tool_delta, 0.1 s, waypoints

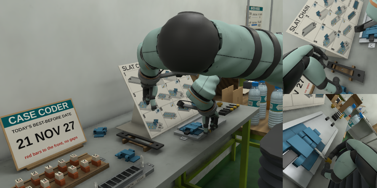R 235 382 856, -1 100 1, 69 0 73, 3, tips 15 26 90, 16 46 92, 5 38 53. L 18 243 760, 0 100 0, 23 0 -97, 33, tips 12 -8 92, 12 -70 92, 5 -37 62. Base. Camera 395, -1 25 97, 100 5 0

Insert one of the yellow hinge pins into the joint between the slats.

R500500501500500500497t500506498i501495497m500500500 L500500500500500500501t500501501i500500500m500500499 B500499500
